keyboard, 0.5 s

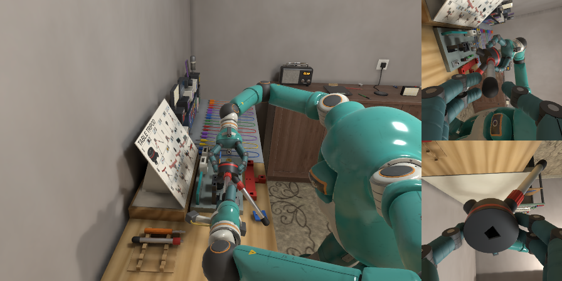R 62 493 741, -4 43 -90, 100 -1 -5, 56, tips 0 -39 145, 12 35 146, -12 34 146. L 45 449 543, 8 22 97, 22 -96 20, 26, tips 0 22 145, 12 -21 146, -12 -21 147. Base. Camera 747, 1 47 88, 100 -1 0

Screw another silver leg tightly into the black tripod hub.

R> x15 L> a2 f1 w1 k5 q12 l55
